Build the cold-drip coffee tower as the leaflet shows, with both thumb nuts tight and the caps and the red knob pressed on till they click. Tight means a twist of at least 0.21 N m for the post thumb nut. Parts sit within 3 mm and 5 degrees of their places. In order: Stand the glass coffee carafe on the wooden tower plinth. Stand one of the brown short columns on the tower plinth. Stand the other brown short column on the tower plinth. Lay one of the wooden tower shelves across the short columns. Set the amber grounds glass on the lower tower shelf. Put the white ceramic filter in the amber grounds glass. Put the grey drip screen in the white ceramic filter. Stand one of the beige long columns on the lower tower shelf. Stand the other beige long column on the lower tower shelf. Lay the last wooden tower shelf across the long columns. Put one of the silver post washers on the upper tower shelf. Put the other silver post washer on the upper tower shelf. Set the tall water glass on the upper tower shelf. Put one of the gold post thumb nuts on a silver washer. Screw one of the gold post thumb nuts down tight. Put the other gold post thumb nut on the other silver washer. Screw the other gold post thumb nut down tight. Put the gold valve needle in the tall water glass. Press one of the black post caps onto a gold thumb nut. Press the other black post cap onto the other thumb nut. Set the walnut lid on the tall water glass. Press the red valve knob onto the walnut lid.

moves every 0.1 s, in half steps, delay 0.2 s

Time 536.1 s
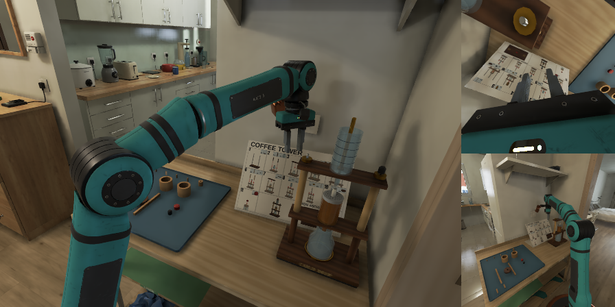C526 R547587431508600496404507473033

R385570513
R384568513503498503500
R383568515501498503500
R383566515500498504500
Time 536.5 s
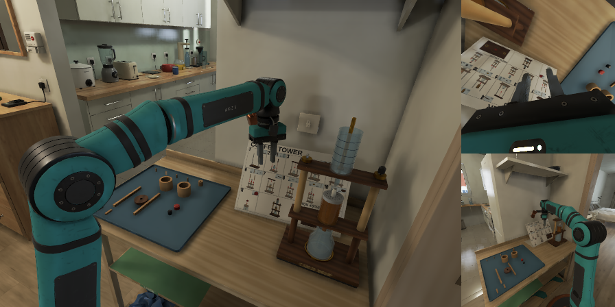C526 R527600434507600497404506471033

R383568515500498504500
R385568513502498505500
R385570513
R385570513503498503500
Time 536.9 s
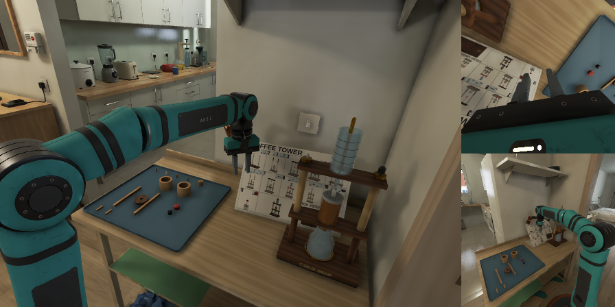C526 R507613437505600497405504470033

R385572513503498503500
R385572513503496503500
R385572513
R385572513501498503500
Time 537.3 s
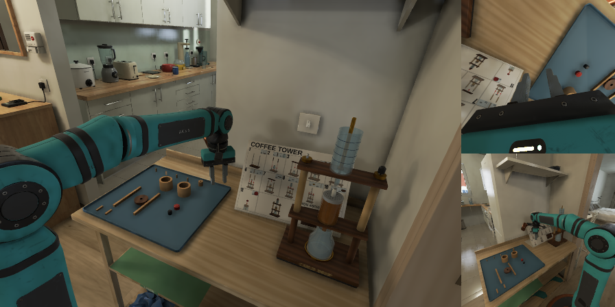C526 R487626440504600498405503469033

R387574514502498505500
R389576515
R391578516502498505500
R395578515
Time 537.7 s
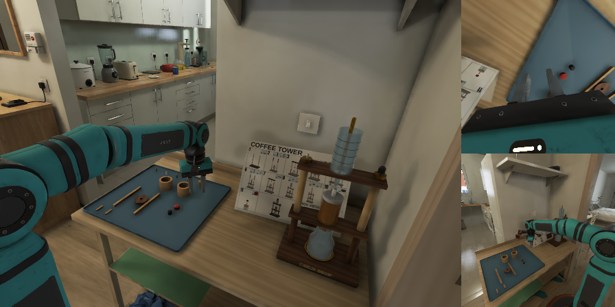C526 R467639442502600499405502468033

R407574513501498503500
R420564512501498503500
R443548508
R461532506
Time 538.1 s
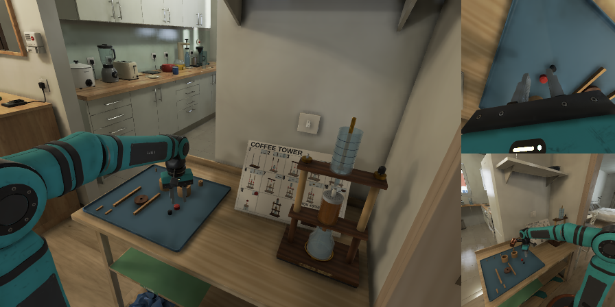C526 R450653445501600499406501467033

R480518503
R491506501
R498500499502500501500
hold
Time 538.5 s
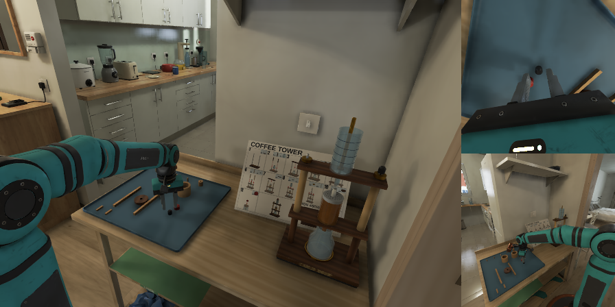C526 R443659446500600499406500466033

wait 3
R501498498
R503498499
hold
hold
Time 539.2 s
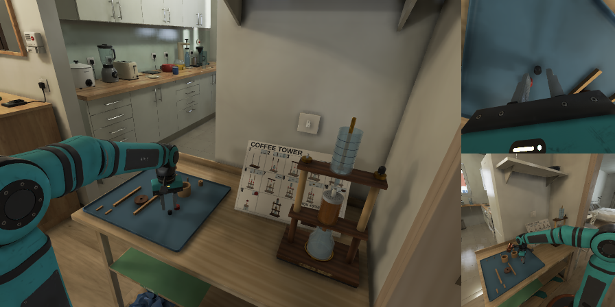C526 R443659447500600500406500466033

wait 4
R498506499
R498514499
R498524499
R499530497
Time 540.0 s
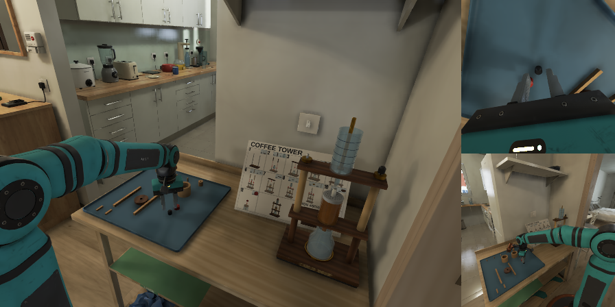C526 R444660447500600500406500466033

R499528497
R501522498
hold
R501504498
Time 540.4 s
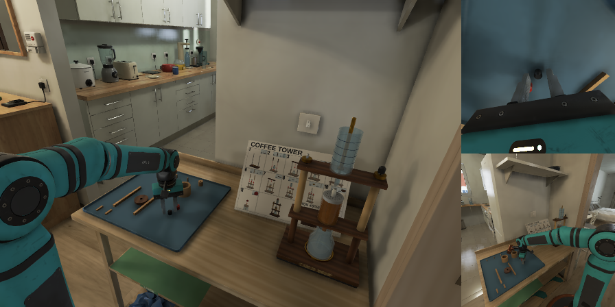C526 R443665447500600500406500466033

hold
R499498497500500500476
hold
hold
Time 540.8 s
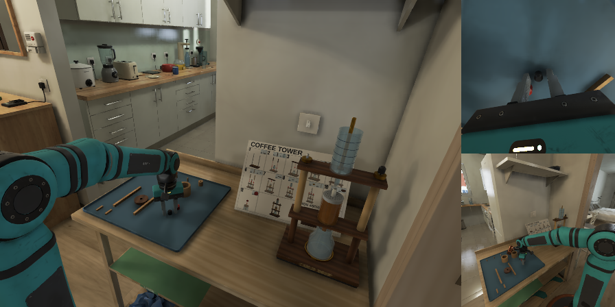C526 R444666447500600500406500466033

hold
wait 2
R500482500
R503462499
R516434493
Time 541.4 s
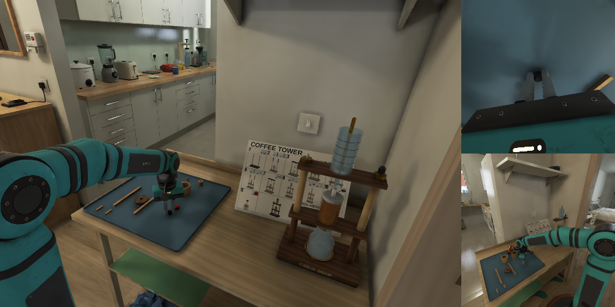C526 R444666447500600500406500466016

R536416486500498500500
R560406478
R579404473500496500500
R591406469500496500500
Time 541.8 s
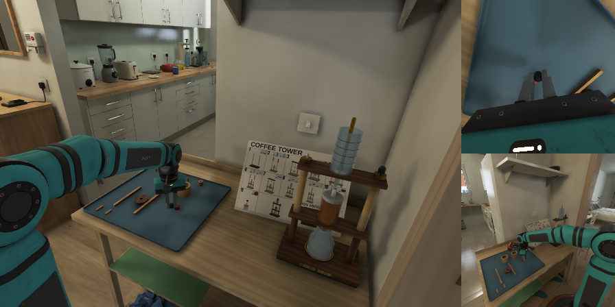C526 R449653445500600500406500466016

R598408467
R601412466498496499500
R603414467498496499500
R603414467499494497500
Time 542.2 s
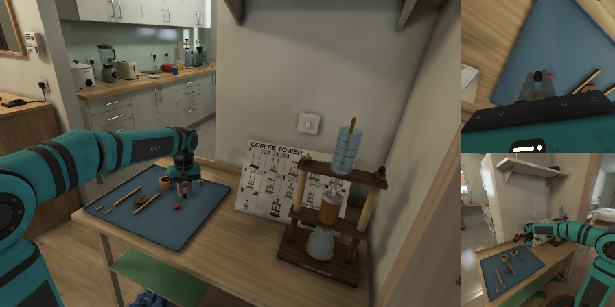C526 R465637440499600501407499464016

R604414465
R604414465499496497500
R604414465498496499500
R604414465498496499500
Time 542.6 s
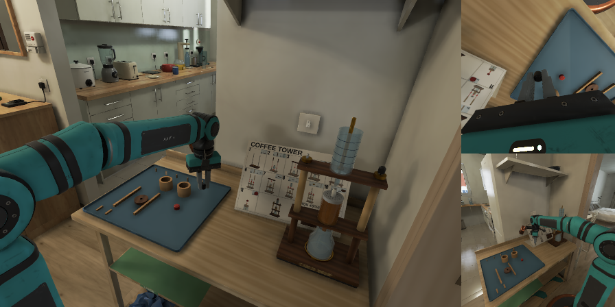C526 R483622434499600501408500461016

R604416465499496497500
R604414465499496497500
R604416465499494497500
R603416467
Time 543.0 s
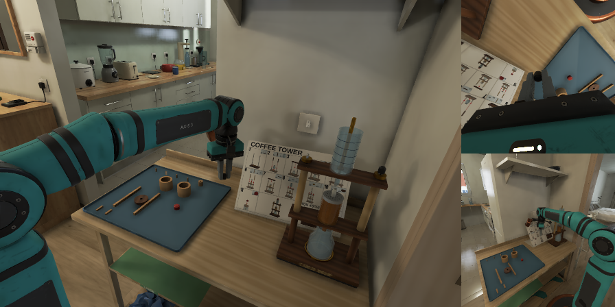C526 R502607428500600500409500459016

R603416467498496499500
R603416467498496499500
R604416465498496499500
R604416465499496497500
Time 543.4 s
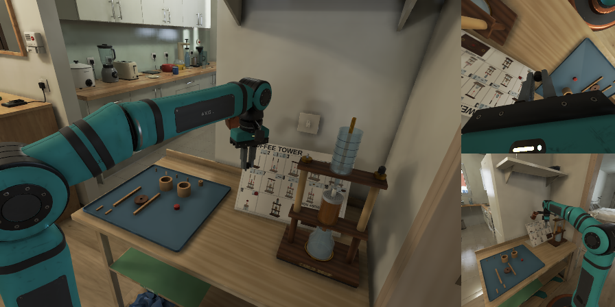C526 R520592422499600500410500456016

R604416463501496498500
R606418464500494500500
R606422466
R598434469498496499500
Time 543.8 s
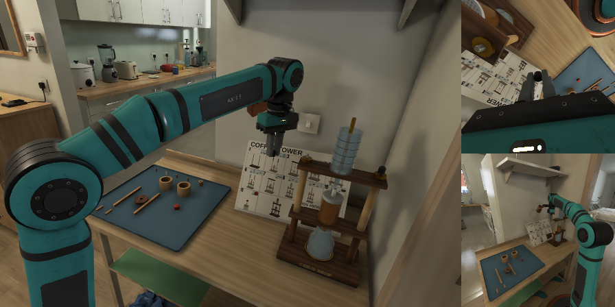C526 R538578416500600501411500454016

R586448471
R565472476499496497500
R548496482
R525518490
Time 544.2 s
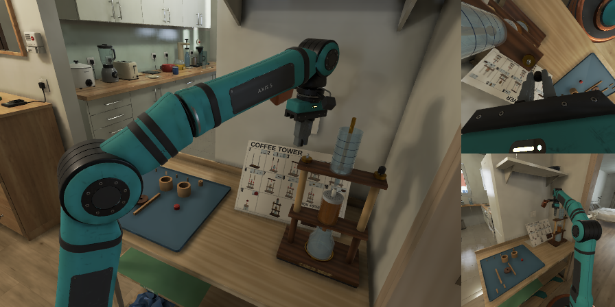C526 R554568411500600500412500452016

R510526495
R501520496
hold
R499500497500500500500
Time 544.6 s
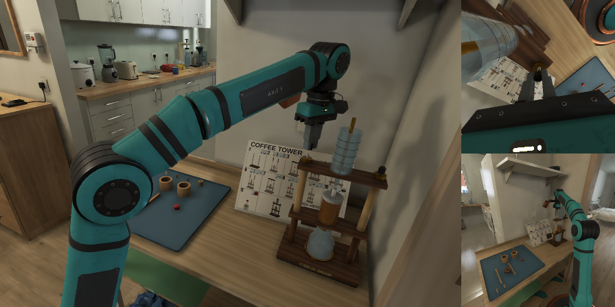C526 R558572410500600500413500451016

hold
hold
hold
R496496499
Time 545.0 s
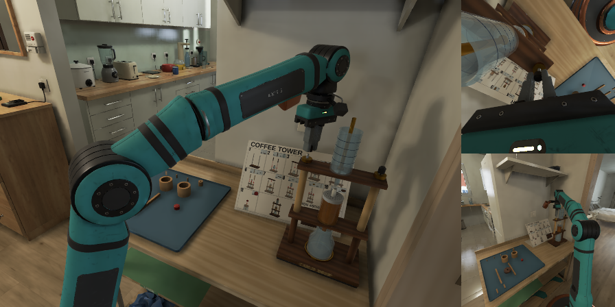C526 R558573410500600500413500451016

R494496498
R494494498
hold
hold
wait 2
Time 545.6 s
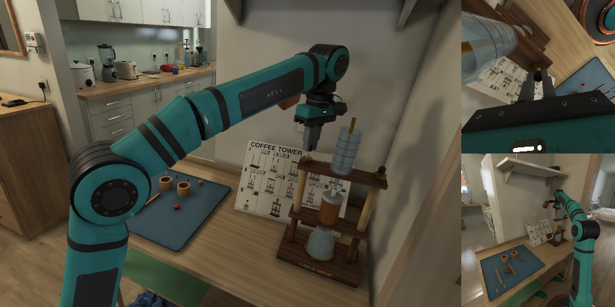C526 R557572410500600500413500451016

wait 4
R497498497
hold
hold
R499498497
hold
hold
R497498497
R497502497
R496506499
R496510499
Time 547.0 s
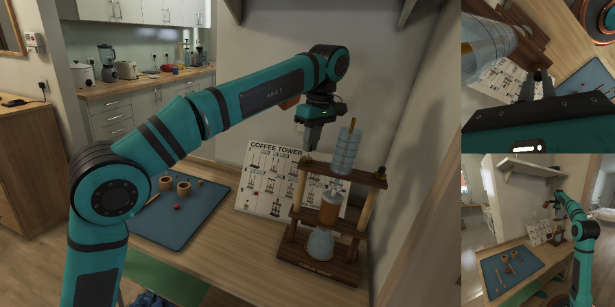C526 R557573410500600500413500451016

R496510499
R497510497502500501500
R499508497
R499508497
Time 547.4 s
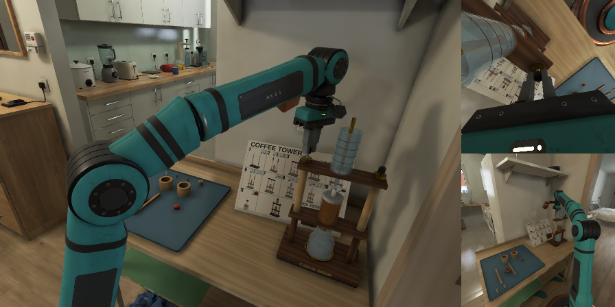C526 R557575410500600500413500451016

R499506497
hold
hold
R496498499
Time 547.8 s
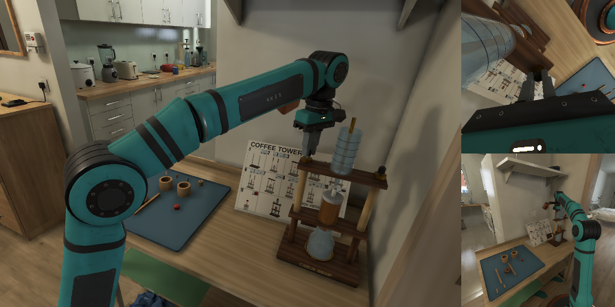C526 R557576410500600501413500451016

hold
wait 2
R499502497
R499508497
R499512497
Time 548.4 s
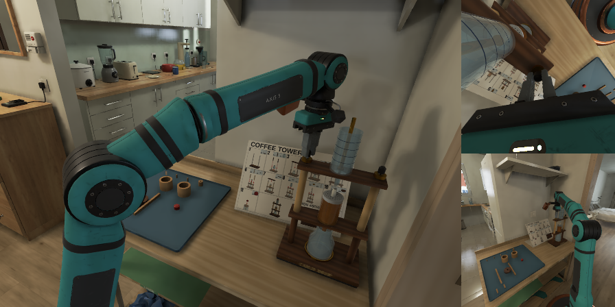C526 R557577410500600501413500451016

R499512497
R498514499
R498514499
hold
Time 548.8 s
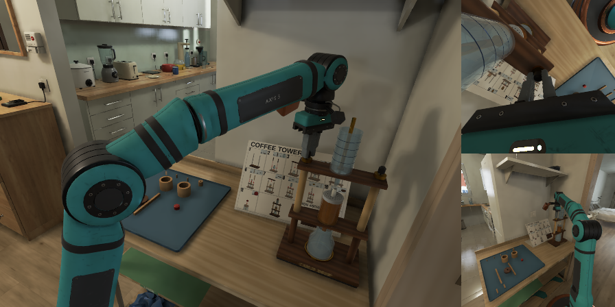C526 R557577410500600501413501451016

hold
R498510499
R498504499
R498500499
R498498499
R498496499
hold
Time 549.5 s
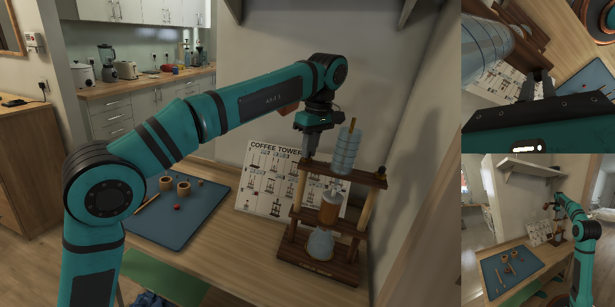C526 R557577410500600500413500451016

hold
R497496497
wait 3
R496496499500500500514
hold
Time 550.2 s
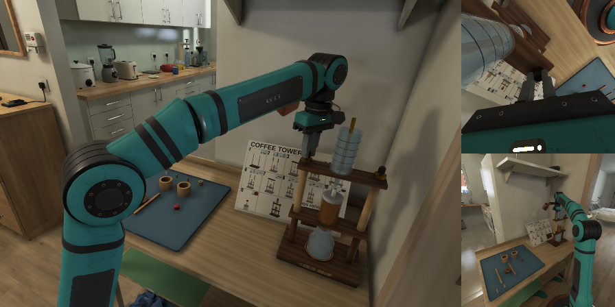C526 R557577410500600501413500451016

hold
R499498497
hold
hold
hold
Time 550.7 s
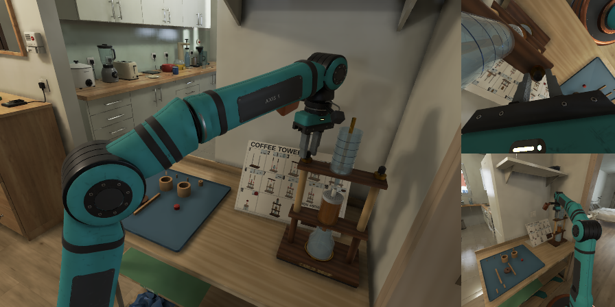C526 R557577410500600501413500451030

R489494513
R478492528502498501500
R457496550506496502500
R436506561508494501500
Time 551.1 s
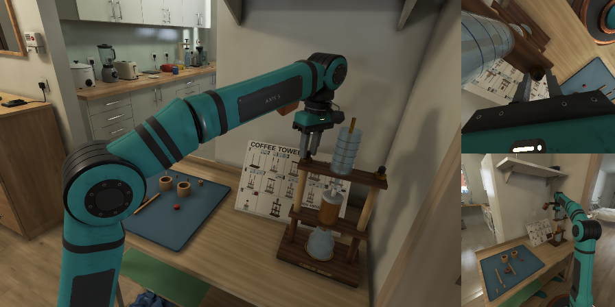C526 R556577412500600501413500451030

R413522565508492501500
R398538559509492504500
R391552550509492505500
R386558544509492505500
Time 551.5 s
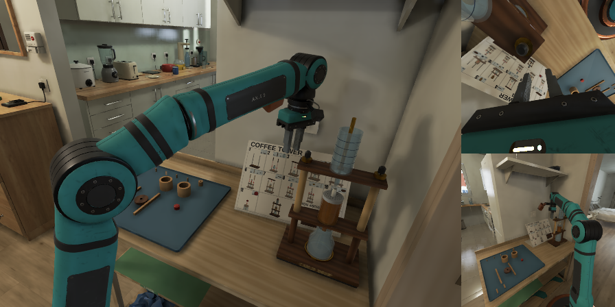C526 R543580423498600505415501447030

R384560539507492505500
R383560536507492505506
R382562533507492505500
R383562532509492505507
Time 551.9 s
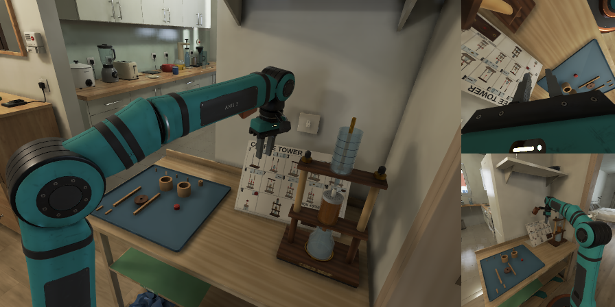C526 R523591431495600508418501443036

R383562532509492505500
R383562530506492507508
R383562532506492507500
R383562530506492507507
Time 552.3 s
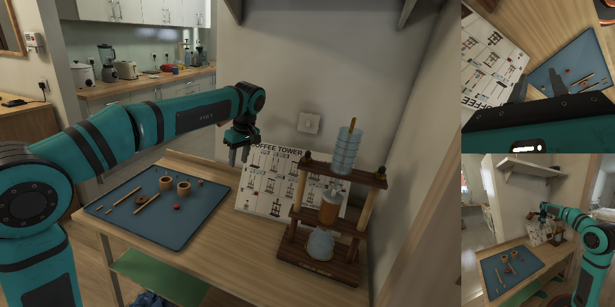C526 R503603437492599512421501439051

R383564530507492505500
R385564530507492505507
R384564532506494507500
R384564532508494507507
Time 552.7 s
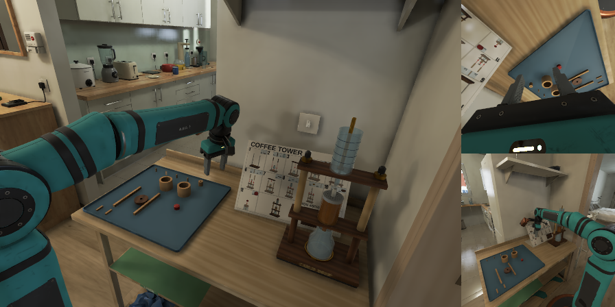C526 R483614443489598515424501436065

R383562532508492507500
R383562530508492507500
R383562530506492507500
R384564532506492507500
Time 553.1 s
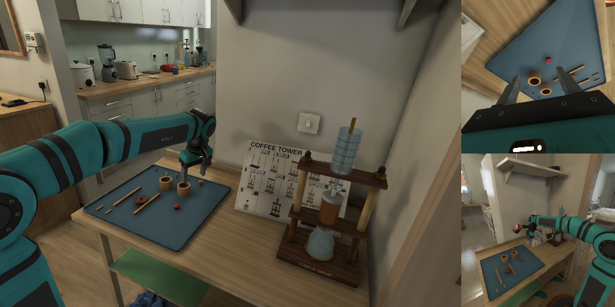C526 R463626449484597518426501432072

R384564532506492507500
R384564532506492507503
R384564532506492507500
R385564530506492507500
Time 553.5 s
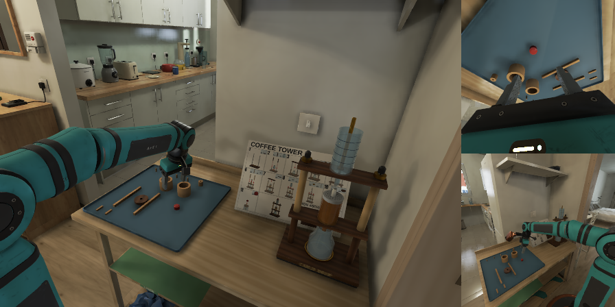C526 R443638455480596520430500429075

R385564530506492507500
R387562531506494507500
R397556529506494507500
R411548525506494507500
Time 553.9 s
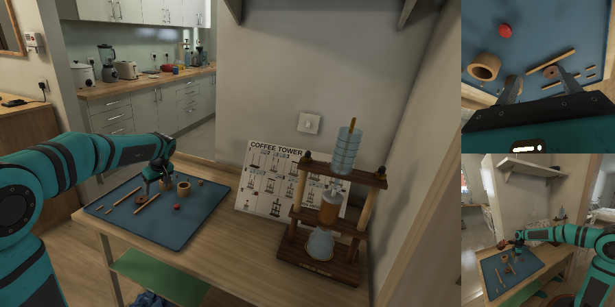C526 R423649460477595521433500426075

R435536518
R454524512503496503500
R476510506
hold
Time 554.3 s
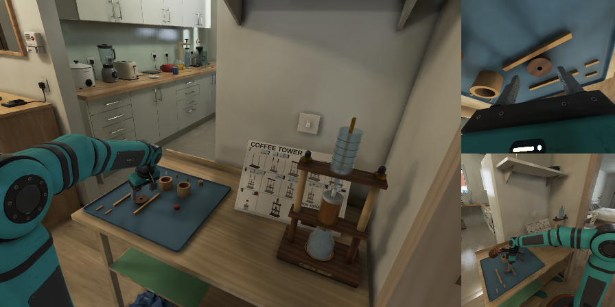C526 R410657464474594523435500424075

hold
hold
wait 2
R503500499
hold
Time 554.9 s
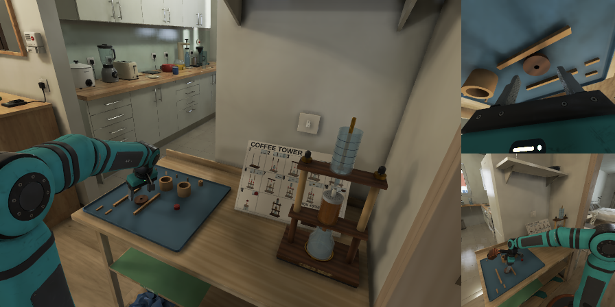C526 R409657465473593523436500424075

hold
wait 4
R500508500
R498520499
R498530499499500502500
